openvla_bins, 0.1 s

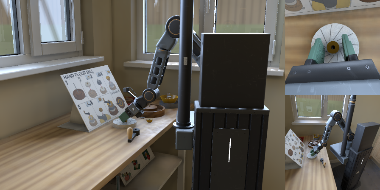R -90 110 1526, -70 60 39, 33 -21 92, 42. Base. Camera 1274, 0 -97 -22

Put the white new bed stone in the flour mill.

128 128 128 127 128 128 113 128 128 128
